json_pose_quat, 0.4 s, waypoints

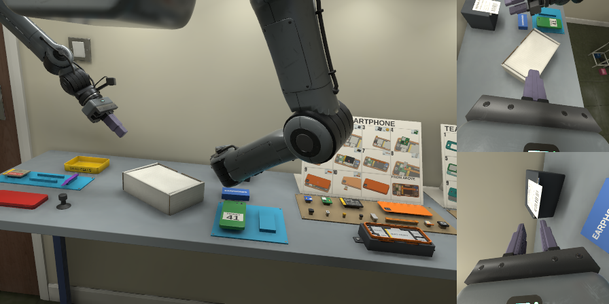R 472 -26 106, 85 43 -32, -17 -34 -92, 30. L 283 249 193, 17 -72 -67, -97 -23 0, 0. Base. Camera -421 -462 458, 86 41 -31, 45 -89 7
{"right": {"position": [0.472, -0.026, 0.106], "rotation": [0.459, -0.736, 0.342, -0.361], "gripper": 0.030}, "left": {"position": [0.283, 0.249, 0.193], "rotation": [0.251, 0.717, -0.567, 0.317], "gripper": 0.000}, "base": [0.000, 0.000, 0.000]}

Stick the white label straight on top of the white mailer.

{"right": {"position": [0.489, -0.050, 0.099], "rotation": [0.466, -0.666, 0.477, -0.335]}}
